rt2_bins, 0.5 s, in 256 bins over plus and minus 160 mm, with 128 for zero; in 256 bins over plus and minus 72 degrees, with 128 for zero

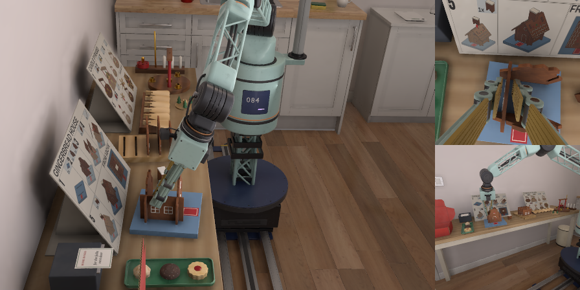R 988 -439 99, -6 -40 -91, -99 14 0, 21. Base. Camera 2137 -440 944, -86 12 -50, 10 99 6

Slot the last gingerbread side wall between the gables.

0 129 143 163 126 129 135 220 128 128 128
